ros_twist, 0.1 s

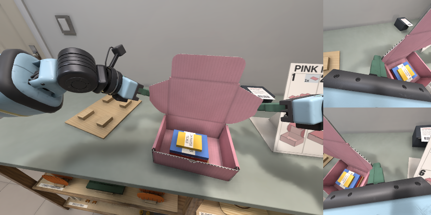R 538 -244 172, 74 37 -56, 42 -91 -4, 0. L 583 102 170, 62 -55 -56, -64 -76 4, 0. Base. Camera 233 10 375, 79 10 -60, 12 -99 0

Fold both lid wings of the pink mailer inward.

right_twist: {linear: {x: -0.018, y: 0.070, z: 0.004}, angular: {x: 0.11, y: 0.00, z: 0.64}}
right_gripper: {position: 0.014}
left_twist: {linear: {x: -0.042, y: -0.059, z: 0.004}, angular: {x: -0.01, y: -0.02, z: -0.71}}
left_gripper: {position: 0.014}
cmd_vel: {linear: {x: 0.000, y: 0.000}, angular: {z: 0.00}}
